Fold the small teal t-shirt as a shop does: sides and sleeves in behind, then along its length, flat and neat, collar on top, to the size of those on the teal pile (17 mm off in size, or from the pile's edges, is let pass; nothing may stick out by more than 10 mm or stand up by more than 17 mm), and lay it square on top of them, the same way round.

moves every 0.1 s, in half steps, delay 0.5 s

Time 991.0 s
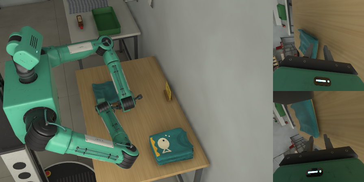C543 R436846583480563575516577439040e477799455 L469845592480563575516578439040e447759620

L498498498
hold
hold
R500498502
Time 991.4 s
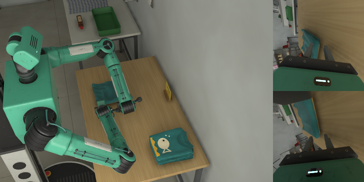C543 R435847585479558579514582444040e475801454 L468846594479557579515582445040e447760618

R500498504 L498500500
hold
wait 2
R496504502e503494506 L498502504
R495510505 L497508508
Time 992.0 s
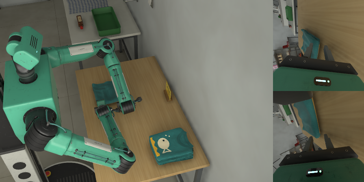C543 R435847585479558579514582444040e475801454 L468846593479557579515582445040e447760618

R495510509 L495510509
R497510508 L495510507
R497506506 L495506507
R495504505 L497504506
hold
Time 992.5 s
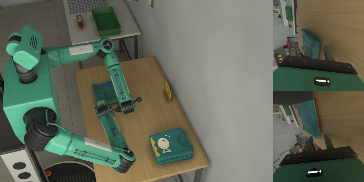C543 R435848585479557579515582444040e475801455 L468847594479557579515582445040e447760619

L498502504
hold
hold
R495500505 L497500506
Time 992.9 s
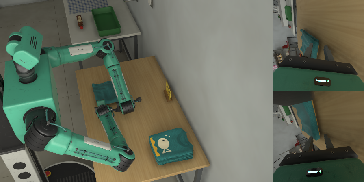C543 R435850587479557579515582444040e475802457 L468849596479557579515582445040e446761619

R495498509 L495496509
R492498515 L494496515
R492498517 L494496517
R494498517 L494498517
R494498515 L494498515
R494498515 L494498515
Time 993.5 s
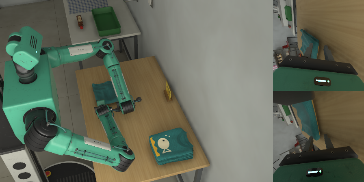C543 R435850588479558579515582444040e474802458 L468849596479557579515582444040e446761620

R494498513 L494496513
R495498509 L495496509
R495498507 L497498508
hold
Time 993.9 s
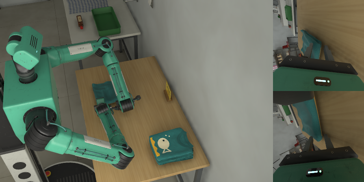C543 R434850592479558579515582444040e473802461 L466849600479557579515582444040e444760623

hold
hold
hold
hold
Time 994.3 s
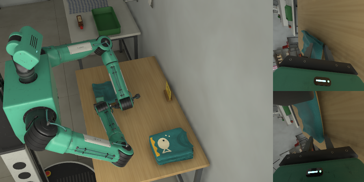C543 R433850594479558579515582444040e473803464 L466849603479557579515582444040e443759625

R498498498502500500495 L498498498500500500495
hold
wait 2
R498500498500500500495 L498500498500500500494
R500502498 L498502496
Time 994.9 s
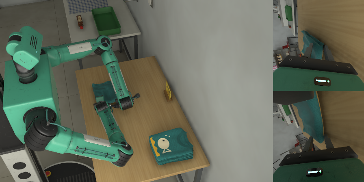C543 R433850595479557579514582445040e472803464 L466849603479557579515582444035e443759625

R500504496500500500495 L498502496502500500495
L500502496
R499502494500500500494 L500502496500500500495
R499502494 L499502494
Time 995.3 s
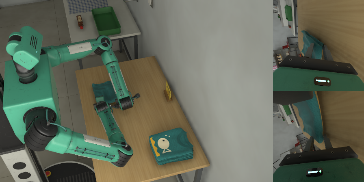C543 R433850595479557579514582445030e472803463 L466849603479558579515582444029e443759625

R499504494500500500495 L498502496500500500495
R498502496 L498502496
R498502496500500500495 L500502496500500500495
R498502496 L501502494
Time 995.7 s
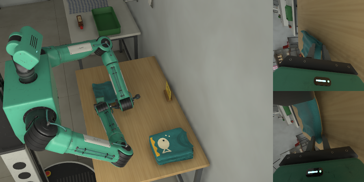C543 R433851594479557579514582445019e472803463 L466850603479557579514582445019e443760624

R498502496500500498497 L498502496500500500497
R500502496 L498502496
R500502498500500500500
L498500498500500498497
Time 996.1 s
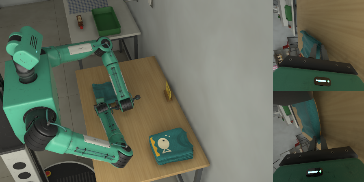C543 R433851594479557579514582445009e472804462 L466851602479557579514582445010e444761623

R498498498500500500497
R498498498500500500504 L498500498500500500500
hold
hold
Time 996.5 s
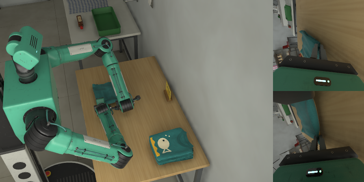C543 R433852593479557579515582445008e472804462 L466851602479557579514582445008e444761623

hold
hold
hold
hold
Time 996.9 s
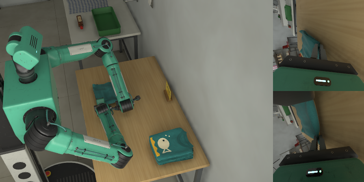C543 R433852593479557579514582445007e472804462 L466851602479557580514582445007e444762623

R498490498e509488505 L500490500498500500500
R498482500498500500500 L498482500496500500500
R498474500496500498500 L498474500496500498500
R496470502494500497500 L498470500494500497500
R496466502492500497500 L500464502492500497500
R496462502490500499500 L498462502492500497500e491464521
R496458500490498499500 L498458500490500497500
R498454500488498497500 L498454500488500497500
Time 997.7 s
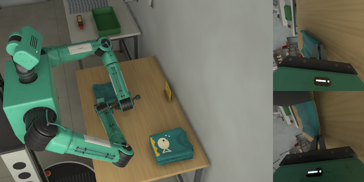C543 R433850593479558579515581444007e474802463 L466849602479558578515581443007e443759624

R498452500484500496500e524448531 L498452500484500496500
R496450500480500496500e524442537 L498450500482500496500
R496446500479500493500e521436543 L498446502478500495500
R496444500475500493500e520430547 L500442500475498493500
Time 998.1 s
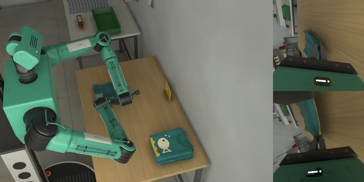C543 R433842594480563575516577439007e477797466 L466841602481564575516577438007e441753629

R496444500471500492500 L498442500473498493500
R496442500469500492500 L498442498471500492500
R496440498469498492500 L498440498469500492500
R498440496469498492500 L498440498469500492500
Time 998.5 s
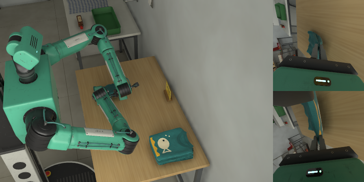C543 R433832594483573566519568429007e481785474 L466831603483573566518568429007e435745637

R500442496469500492500 L500442496469500490500
R501444494467500490500e489426555 L502442496467500490500
R501446494467500490500 L503446494469500492500
R501448492469500492500 L503448494471500492500
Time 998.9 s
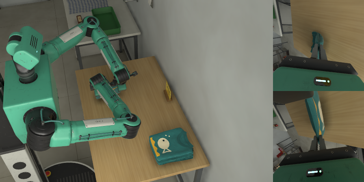C543 R433820595487586549522550416007e483770486 L466819603487586548522550416007e423737648

R503450490474500495500 L503452492475500493500
R505454489479498493500 L505454491477498493500
R508458487481496494500 L507458491480496496500
R510462487484494496500 L509462493484494496500
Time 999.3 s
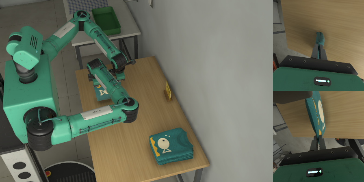C543 R433809594493596527525528407007e481755497 L466807603493596527524528407006e410734656

R510468487486494496500 L509468493486494496500
R508472485488494497500 L507472493488494497500e487490505
R508474487490494497500 L505474493490494497500
R505480489494494497500 L505478493494494497500
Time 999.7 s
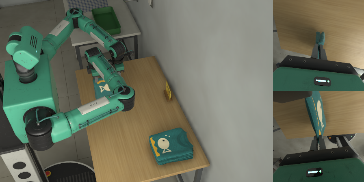C543 R435799592497599511527511404007e478746503 L467798601497599510527511404006e402733659

R503488490496496498500 L503488494496496498500
hold
hold
hold
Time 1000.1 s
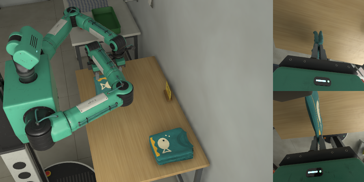C543 R437793590499600502531502405007e477742505 L469792601499600502531502405006e399731660

hold
hold
R498498496
hold
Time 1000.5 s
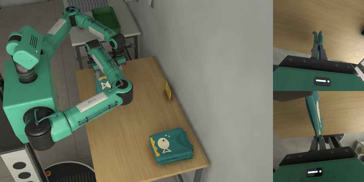C543 R437792589500600500533500405007e477740505 L470791600500600500533500405006e399731660

hold
hold
hold
hold
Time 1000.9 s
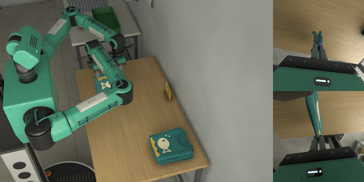C543 R437792589500600500533500405007e477740505 L470791600500600500532500405006e399731660

hold
R506496487500496500500 L505494493500496500500
R513492475500492500500 L510490487500492500500
R518490468500490500500 L514488482498490500500
R520488466498488500500e518492472 L517488478498488500500
R525486463498486500500e518490472 L519488478498486498500
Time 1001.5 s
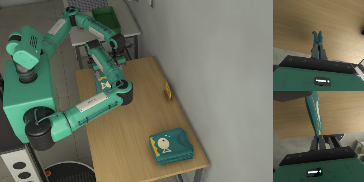C543 R437792589500600500533500405007e477741505 L470791600500600500532500405006e399731660

R527486461498484500500e520492464 L519486478500484498500
R532486456498484500500e521492462 L521486474498482498500
R534486454498482498500 L526484471498482500500
R538484450498480498500 L528484471498480498500
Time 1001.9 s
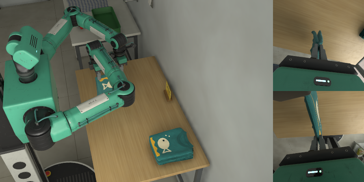C543 R441791585500600500538500407007e481740499 L472790598500600499538500407006e402730659

R539484448496480500500 L528484469498480498500
R543484445496480500500 L530484467496478498500
R547484443496478498500 L533484464496478498500
R552486440496476498500 L533484464496476498500
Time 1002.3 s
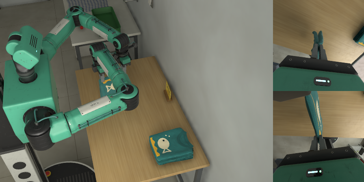C543 R447788577501600499548499412007e485738491 L477787593501600499548498413006e408728656

R552486440496476498500 L535486462498476498500e538486472
R556488438497474496500 L537486460498476496500
R560488439497474496500e514488433 L537488458497476496500
R562490437497474496500 L540490456497474496500
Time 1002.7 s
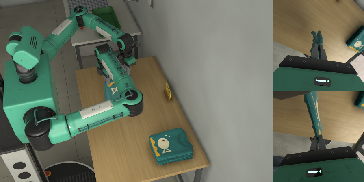C543 R456785566502600497561497420007e490736480 L483784587502600497561496421006e415727652

R564490435497474496500 L542492457497472494500
R567492434497474496500 L542492455497472494500
R569492434497474494500 L542492453497474494500
R571492434495472493500 L544490451497474494500e541494461
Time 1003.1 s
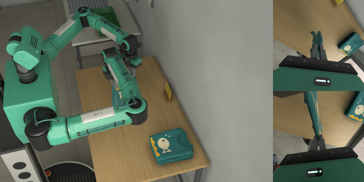C543 R468783554505600496574494433007e494735466 L491782579505600496573494432006e422725646

R572492436495472491500 L544490451497472492500e539490458
R574494439497474492500 L544492451497472492500e540494456
R576494439497474492500 L546494451497474490500e538498456
R576492441497474490500 L548494451497474490500e538496452
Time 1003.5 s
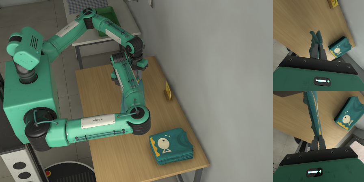C543 R482781541508600495585490448007e495734451 L500781571509599495585490448006e430724639

R575494443497474490500 L548494453497474490500e536496452
R575494447497476490500 L548494455497476490500e534496452
R575496451497476490500 L548496457497476490500
R574498455497478488500 L547496459497478488500
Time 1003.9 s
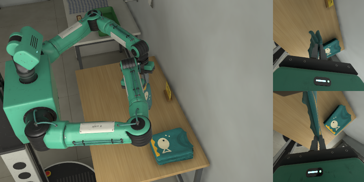C543 R498781528515599495593484466007e495733437 L510779560515599495593484466006e438722631

R572498458497480488500e490498463 L547496461499480488500
R571498462499482488500 L549498466499480488500
R569496464499482488500 L549498466499482488500
R568500468500482486500 L546498469500484486500
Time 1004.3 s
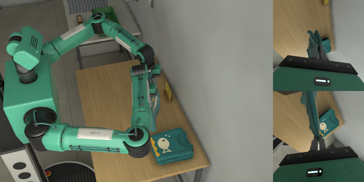C543 R514780517522597496596477483007e493733425 L520779551523597496596477484006e445721621

R566500472500484486500 L548498472500484486500
R564500474502486486500 L546500473500484486500
R561500475502486486500 L545502475502486486500
R559500479502486486504 L545502479502488486500e520504448
